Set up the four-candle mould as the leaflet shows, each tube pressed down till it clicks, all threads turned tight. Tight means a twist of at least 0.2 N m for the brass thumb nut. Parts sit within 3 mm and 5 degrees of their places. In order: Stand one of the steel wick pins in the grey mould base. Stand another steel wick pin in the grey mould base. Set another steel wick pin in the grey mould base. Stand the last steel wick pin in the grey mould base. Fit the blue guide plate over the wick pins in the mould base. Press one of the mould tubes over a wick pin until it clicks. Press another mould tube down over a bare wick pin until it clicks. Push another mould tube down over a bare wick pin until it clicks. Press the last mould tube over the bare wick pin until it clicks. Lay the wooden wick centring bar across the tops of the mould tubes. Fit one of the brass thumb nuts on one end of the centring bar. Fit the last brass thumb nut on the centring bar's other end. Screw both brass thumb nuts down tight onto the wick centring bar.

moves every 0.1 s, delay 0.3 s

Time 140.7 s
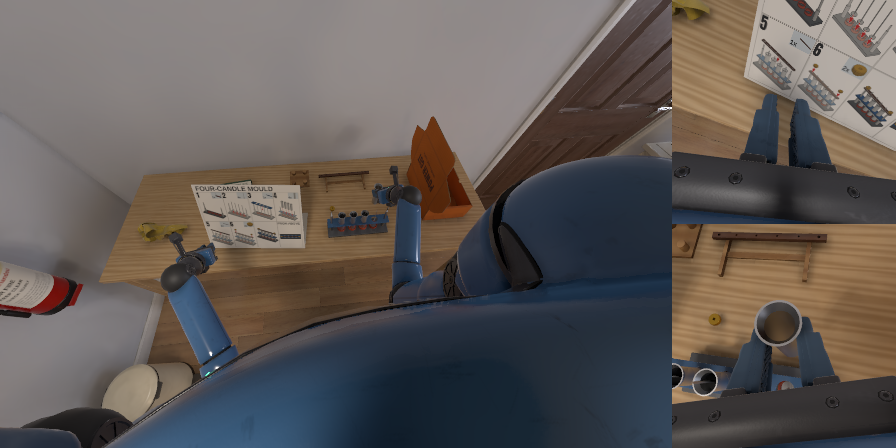C560 R542683395473571566593500538027e546647279 L386679329478570568595500531016e444648226

R500498497
hold
hold
hold
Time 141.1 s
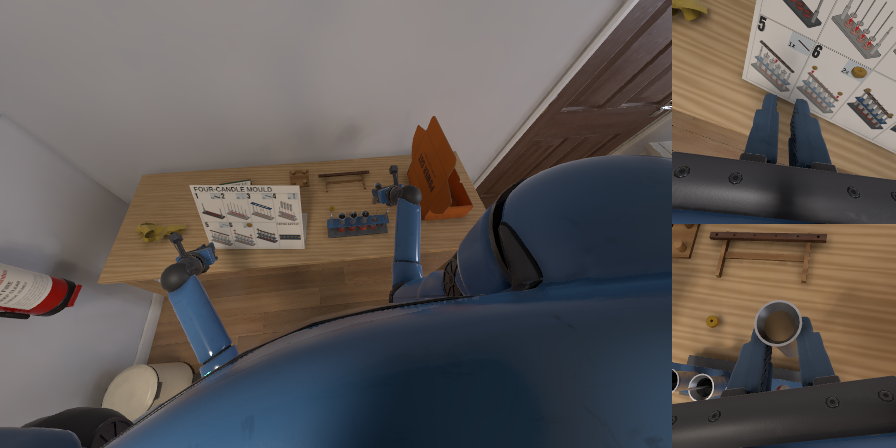C561 R542683394474571565593500538027e546647277 L386679328478571567595500531016e444648224

hold
R501496498
R502489493500501500500
R503480488
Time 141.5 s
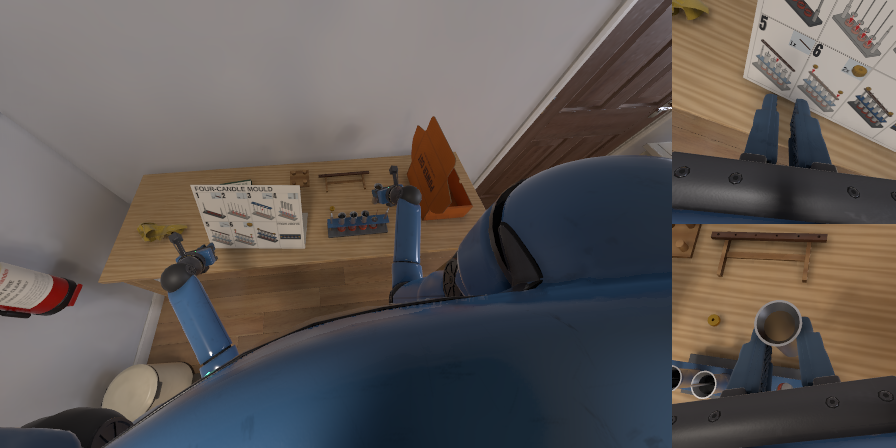C561 R542683395474571565593500538027e547647277 L386679329478571567595500531016e444648224

R504474484500501500500
R504473480500500500500
R502477478500498500500
R499486479500496500500
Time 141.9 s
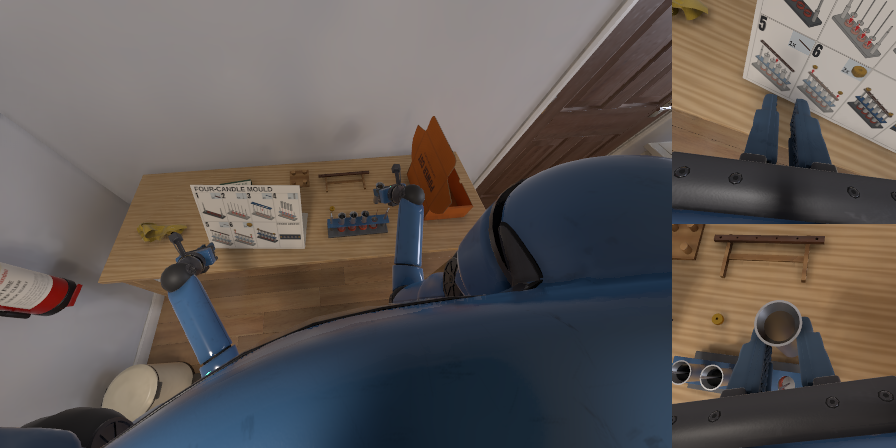C561 R543677391474571566593500537027e546648275 L386679329478571567595500531016e444648224

R497494482500495500500
R496500487500495500500
R497504491500496500500
hold
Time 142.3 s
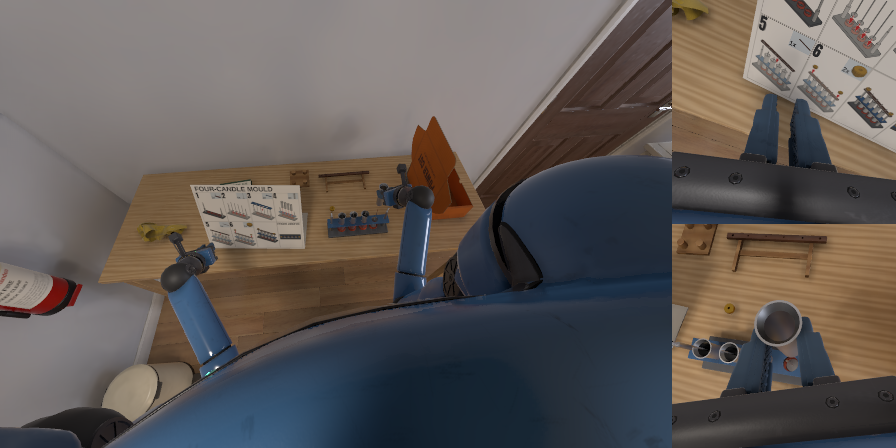C561 R543669382472571565592499540027e546648269 L386679329478571567595500531016e444648224

R500501499
hold
hold
R500504499
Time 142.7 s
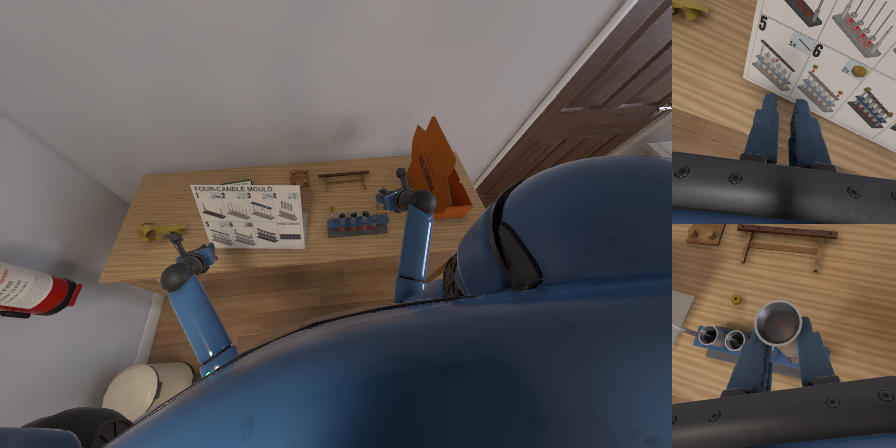C561 R542670379469571563590499544027e545648266 L386679329478571567595500531016e444648224

R500508499
R500514499499500501500
R500521499
R500528500500500500500
R500532500
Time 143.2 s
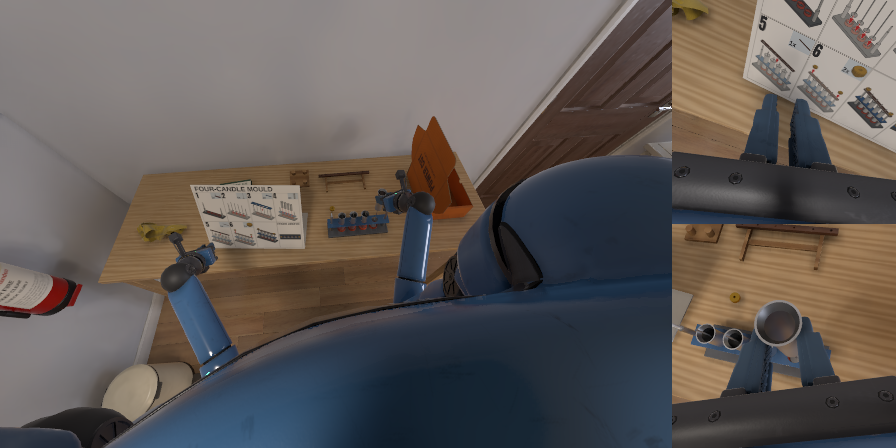C561 R542672378469571563590500544027e545648265 L386679329478571567595500531016e444648224

R500530499
R500526499
R500517500
R500509500
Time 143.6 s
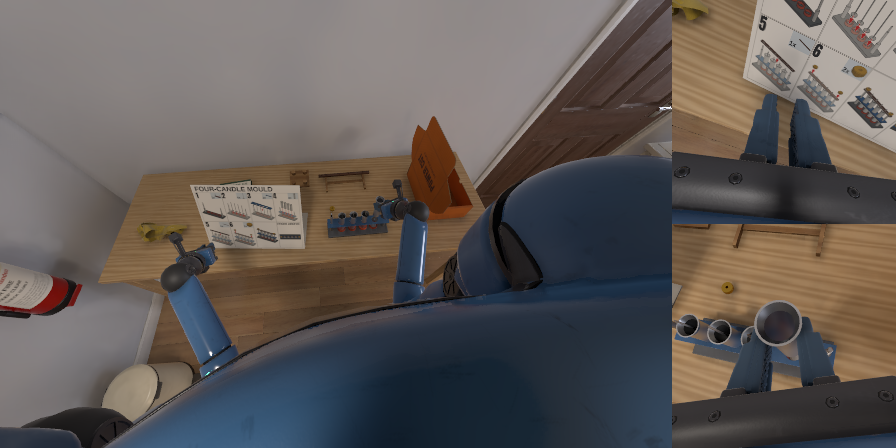C561 R542685378469571563590501544027e545648264 L386679328478571567595500531016e444648224

R500503500
hold
hold
R500501499
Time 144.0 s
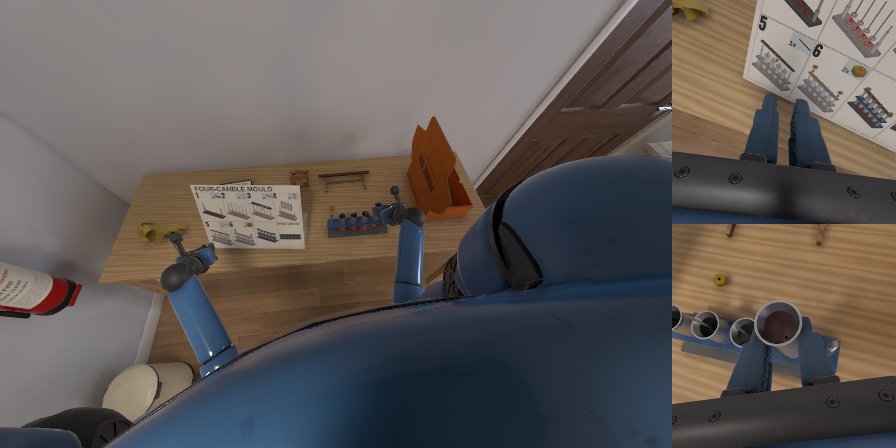C561 R542692378469571563590500544027e545648263 L386679329478571567595500531016e444648224

R500502499
R501503500
R501504500
R500504500
R500504500
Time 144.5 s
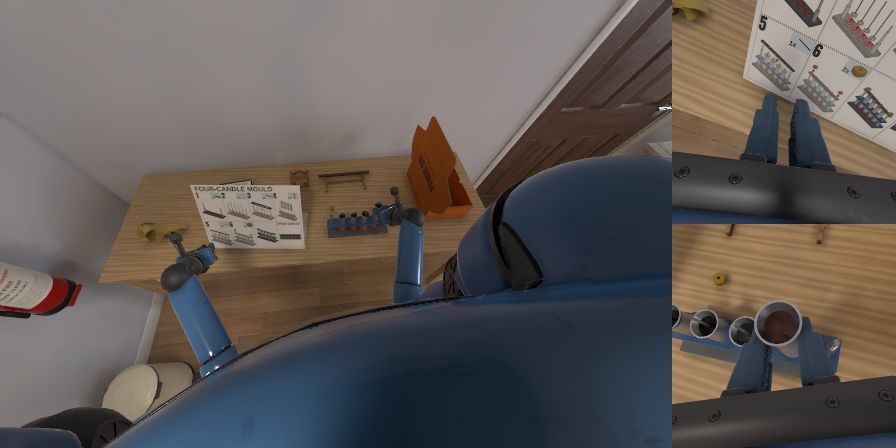C561 R542693378469571563590500544027e544648263 L386679329478571567595500531016e444648224

R500503500
hold
hold
hold
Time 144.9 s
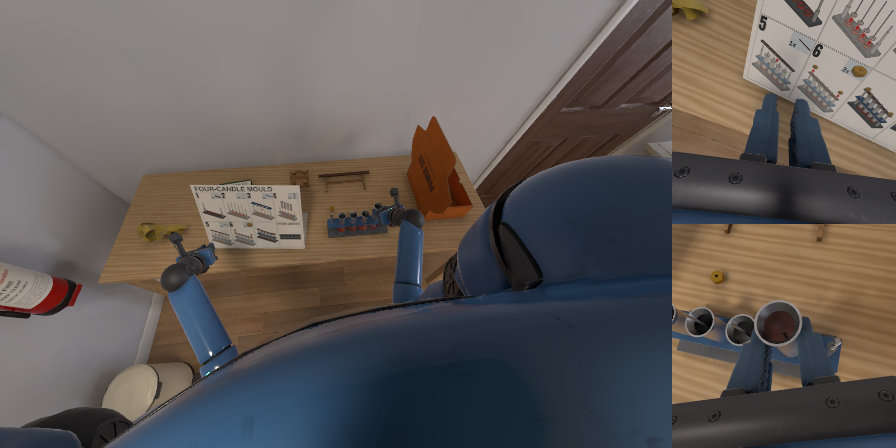C561 R542695378469571563590500544027e545648263 L386679329478571567595500531016e444648224

R500504499
R500509499
R500514500
R500517500
R500518500
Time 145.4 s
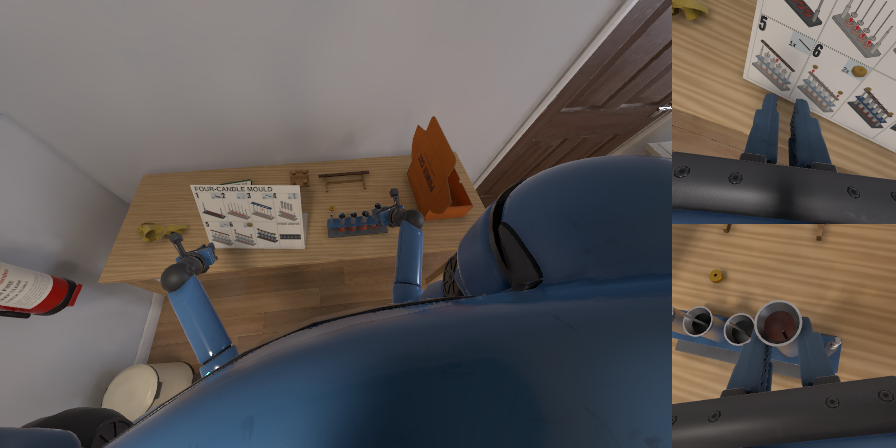C561 R542696378469571563590500544027e545648263 L386679329478571567595500531016e444648224

R500516500
R500513500
R500511499
R500510499
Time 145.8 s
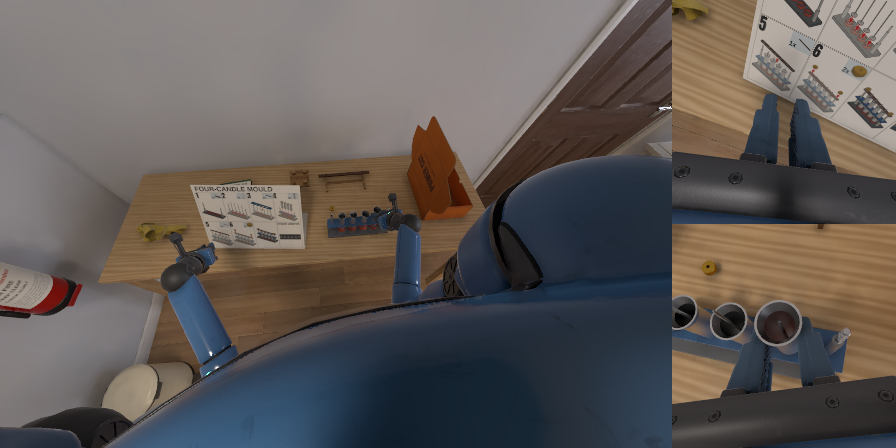C561 R542703378469571563590500544027e545648264 L386679329478571567595500531016e444648224

R500511499
R500514499
R499515500
R499515500497499499500
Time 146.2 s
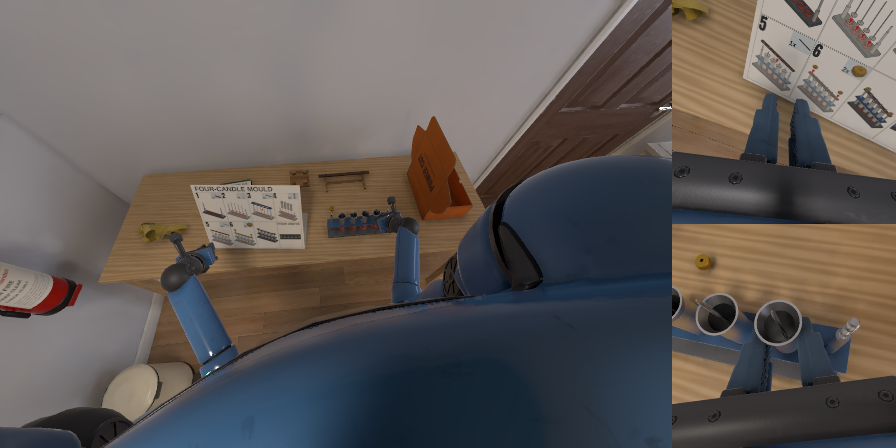C561 R542707379469570564590500544027e545648265 L386679329478571567595500531016e444648225

hold
hold
hold
R499505500
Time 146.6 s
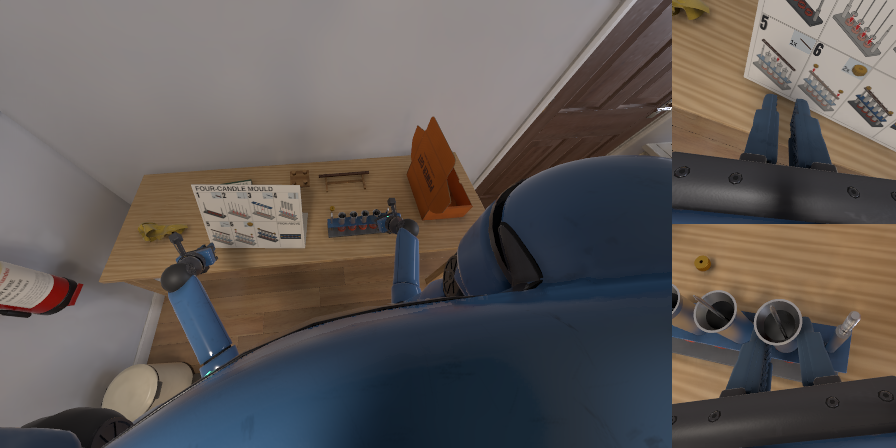C560 R543708380468569565590500544027e545648267 L386679329478570568595500530016e445648226

R499499500
R499497500
hold
hold
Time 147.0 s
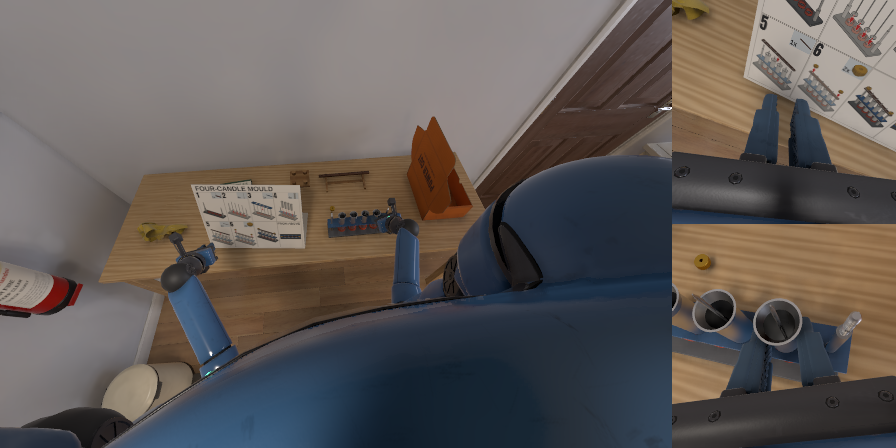C561 R543708379468570565590500544027e545648266 L386679329478571567595500531016e445648225

hold
hold
hold
R499499500
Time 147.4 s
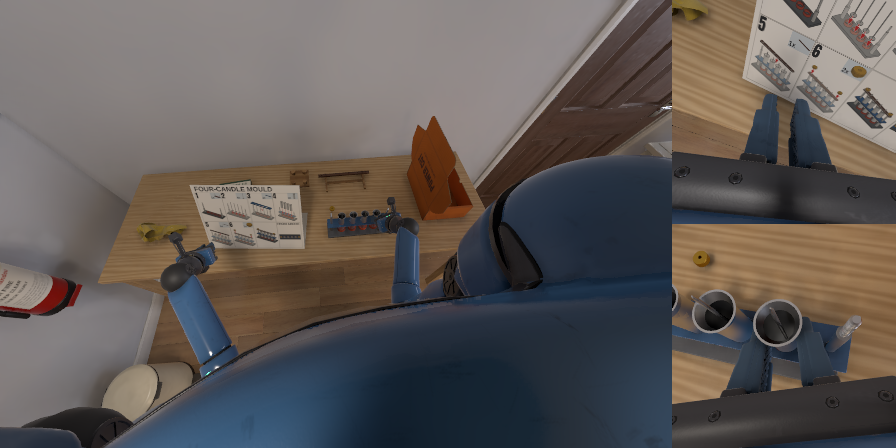C561 R542708378469571563590500544027e545648265 L386679328478571567595500531016e444648224

R499500500500500500510
R499500500500500500507
hold
hold
hold
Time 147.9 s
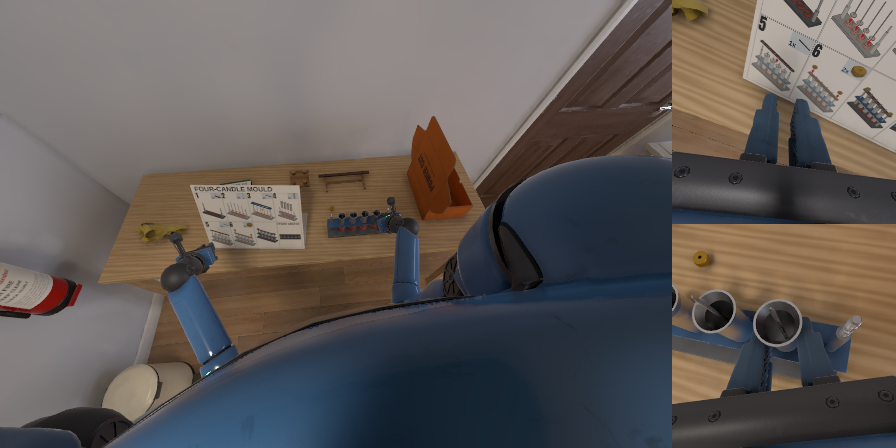C561 R542708378469571563590500544026e545648265 L386679329478571567595500531016e444648224

hold
hold
hold
hold
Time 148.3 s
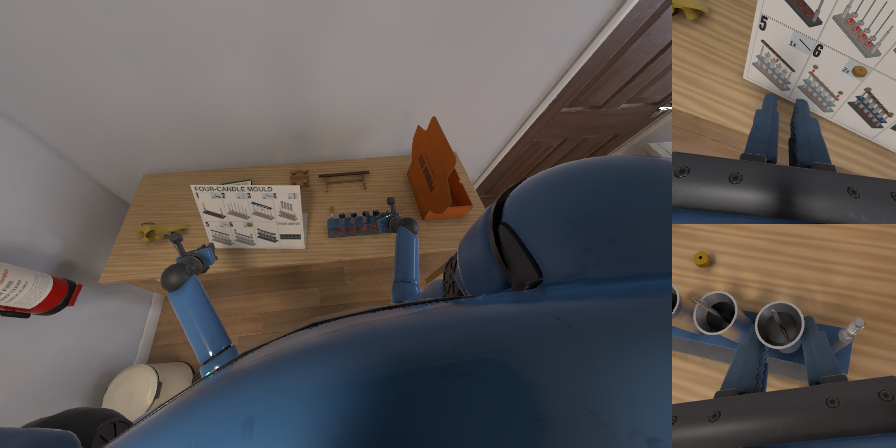C561 R542708378469571563590500544033e545648265 L386679328478571567595500531016e444648224

hold
R501498498
R503495495
R505490490
R507484487500500500522
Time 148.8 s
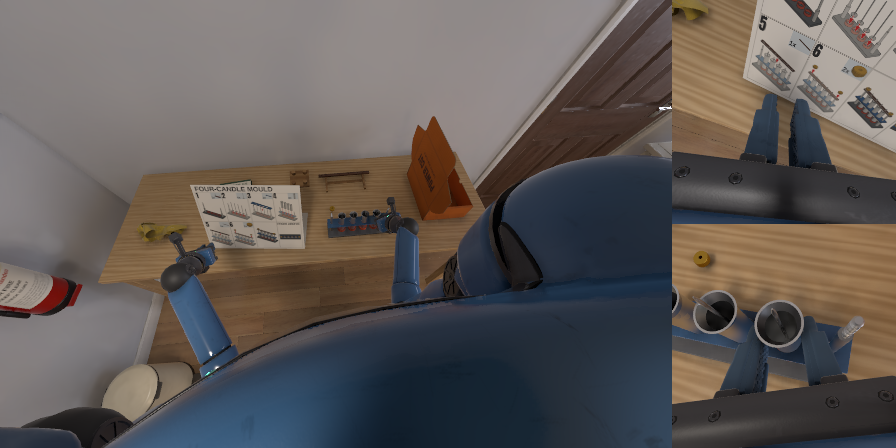C561 R542708378469571563590500544033e545648265 L386679329478571567595500531016e444648224

R512480484500501500500
R518478483500503500500
R526476484499505500500
R531475486499506500500
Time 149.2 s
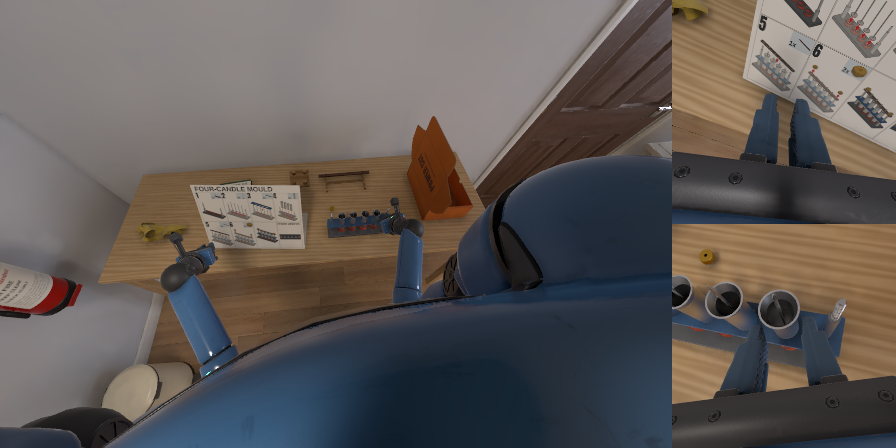C561 R545702373469571563590500544033e544648261 L386679329478571567595500531016e444648224

R528476492498505499500
R520477500
R504480511498496499500
R489484519497491499500
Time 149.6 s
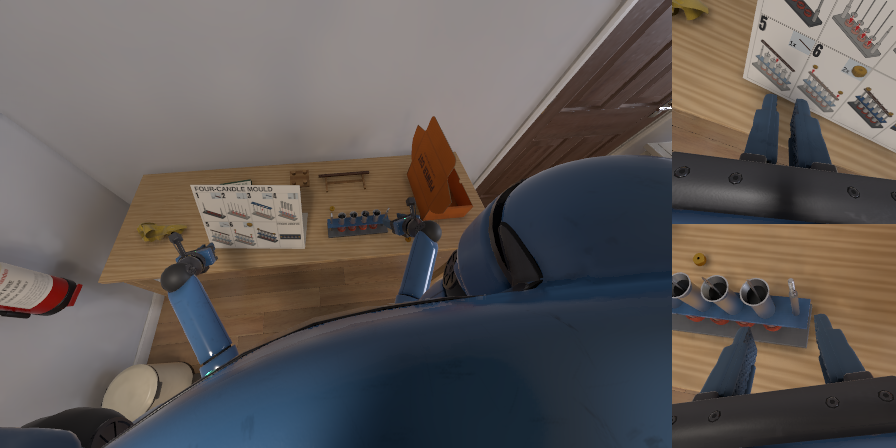C561 R556692367474572564593500538055e541648256 L386679329478571567595500530016e444648224

R481487523497488498500
R478490522497488499500
R482493516498491499500
R488495510499494499500
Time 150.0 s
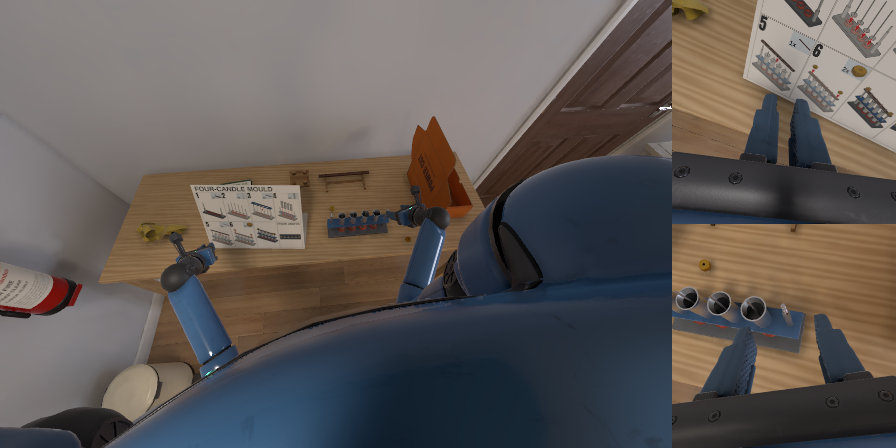C561 R556683372470575559589500545055e544648262 L386679329478571567595500531016e444648224

R494498504500497500500
R499499501
hold
hold
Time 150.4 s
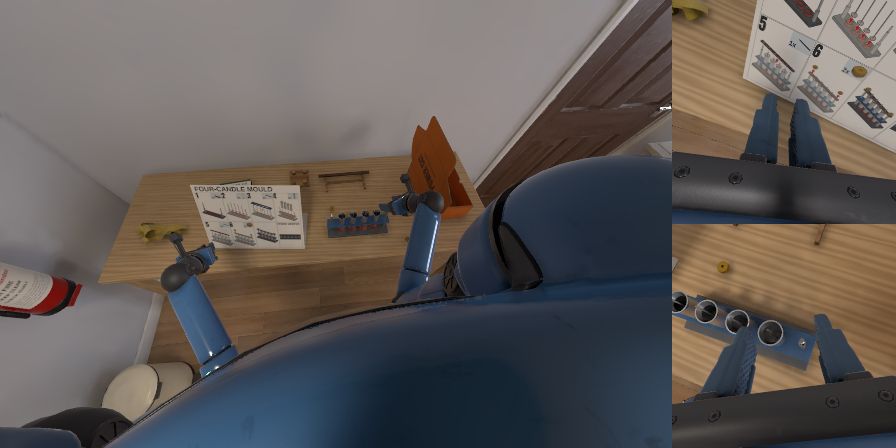C561 R549681378465577553583500556055e547648271 L386679328478571567595500531016e444648224

hold
B502495506
B507485515
B512475526
B517466535
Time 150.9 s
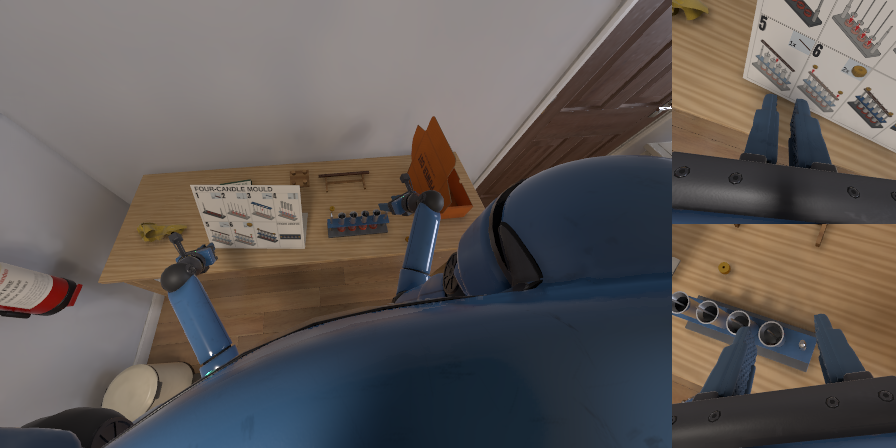C561 R549681378464577553583500556055e547648272 L386679329478571567595500531016e444648224

B521458544
B525451551
B528447557
B530444560
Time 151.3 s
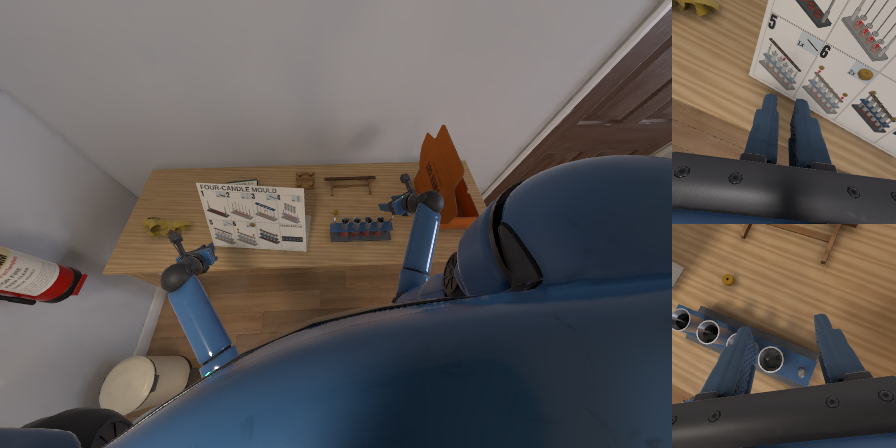C560 R550680379465576554583499556055e548648273 L386679329479571568595500530016e445648226

B530443561
B530444560
B529447558
B526451553
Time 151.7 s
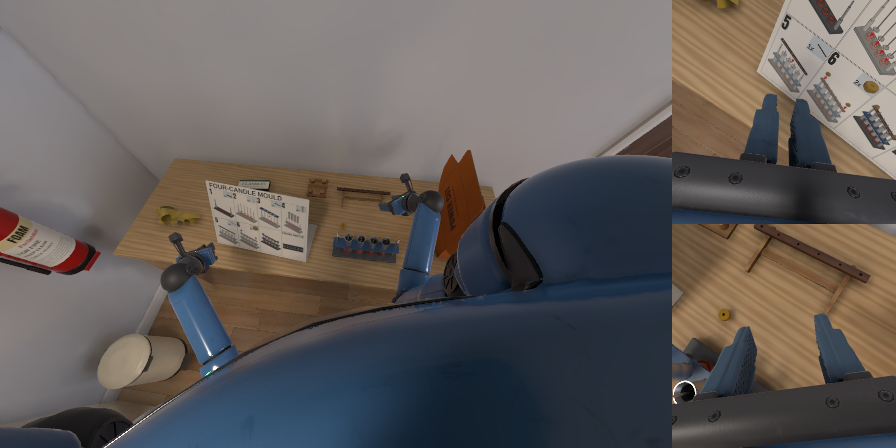C561 R549681379464577554583500556055e547648272 L385679329478571567595500530016e444648225

B522456547
B518464539
B513473529
B508483519
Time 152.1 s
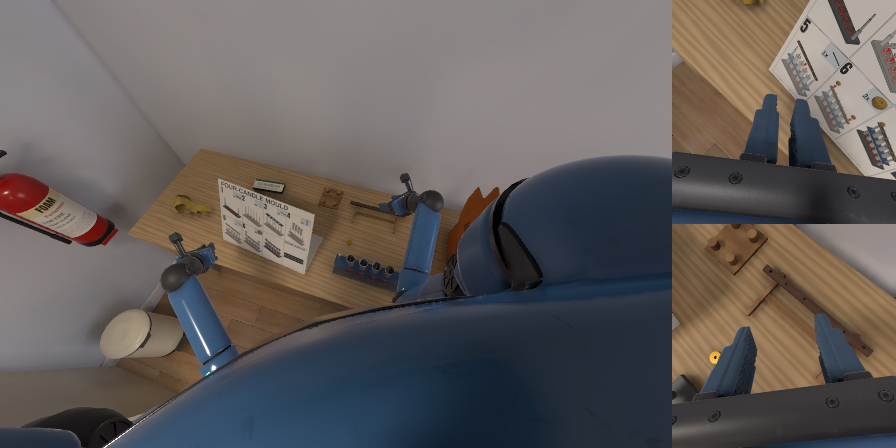C561 R549681378464577553583500556055e546648271 L385679328478571567595500530016e443648224

B504492508
hold
hold
hold
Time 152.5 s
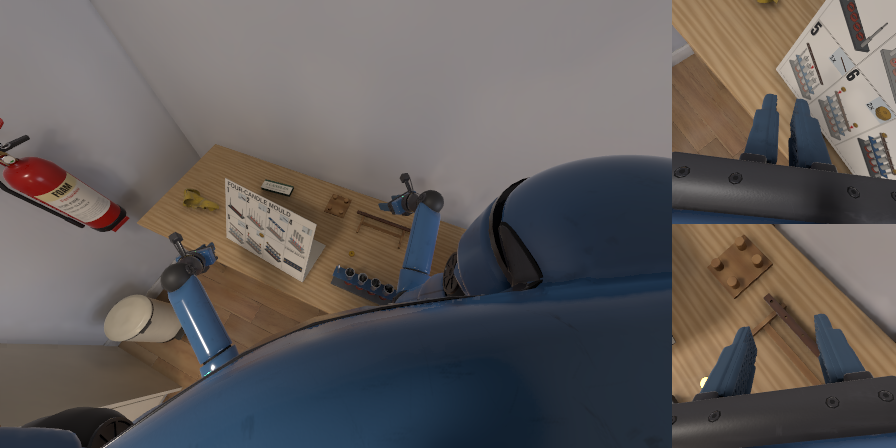C561 R549681378464577553583500556055e546648271 L385679328478571567595500531016e443648223

hold
hold
hold
hold
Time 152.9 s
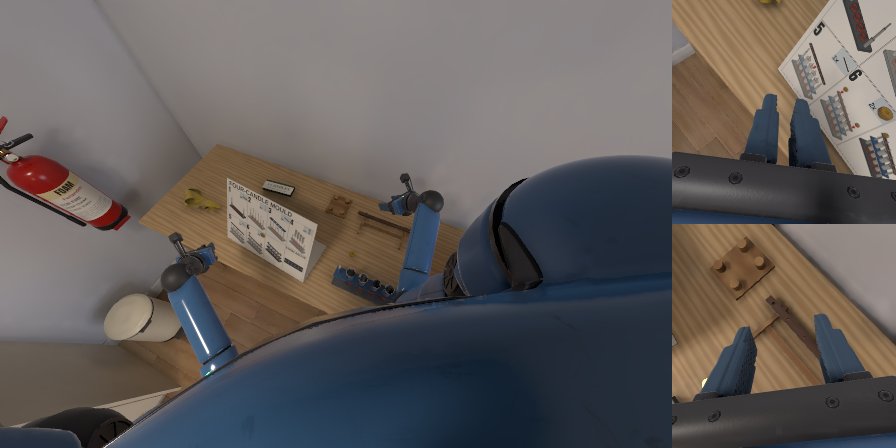C561 R550681379464577554583500556055e548648272 L386679329478571567595500531016e445648225

hold
hold
R500501500499499499500
R501504501497498498500
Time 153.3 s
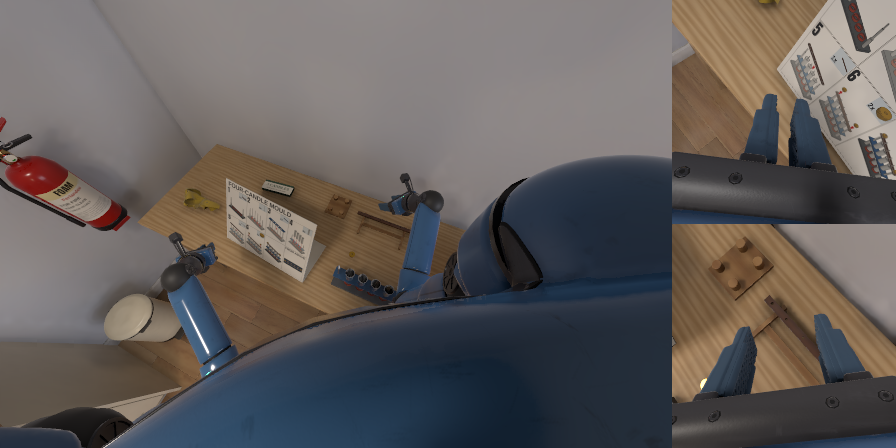C561 R549681378464577553583500556055e547648271 L386679328478571567595500531016e444648224

R502508501495496496500
R503511501494494494500
R503513502492492492500
R503515502491490491500
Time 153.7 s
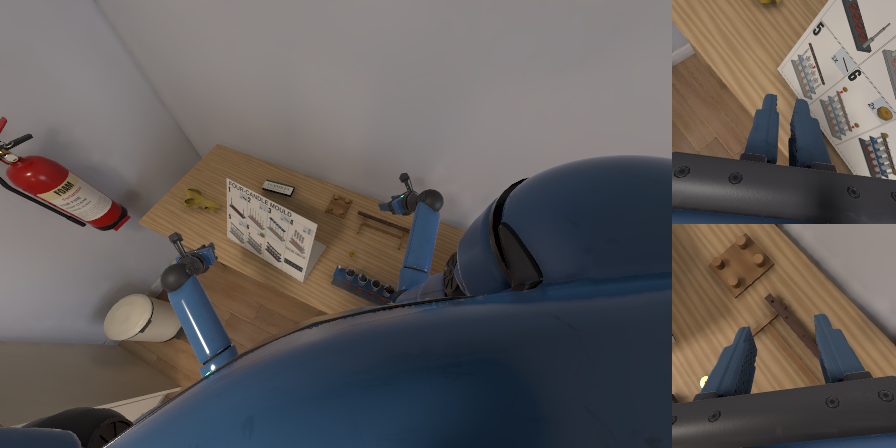C561 R550682379465578552582500557055e548648273 L386679329478571567595500531016e445648225

R504515502491490490500
R505515502491490490500
R504515502491489490500
R505515502491489490500
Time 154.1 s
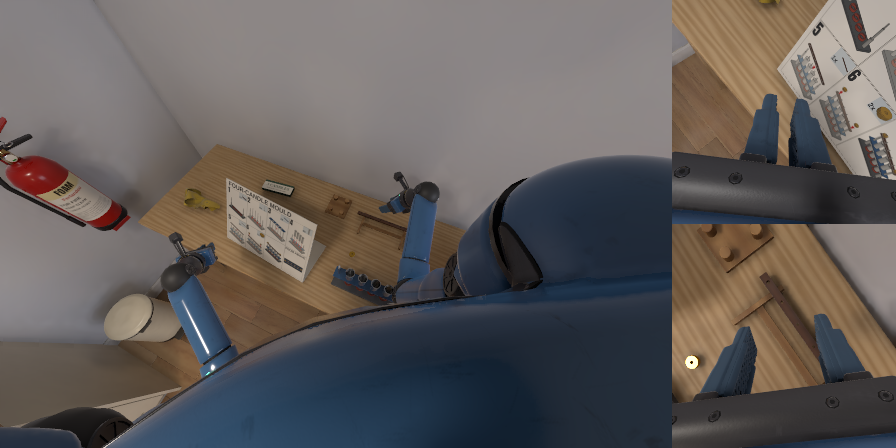C561 R551688379469587538575498567055e549647281 L386679329478571567595500531016e444648224

R505515502491490490500
R505514502491490490500
R504514503492489490500
R505513503493489490500
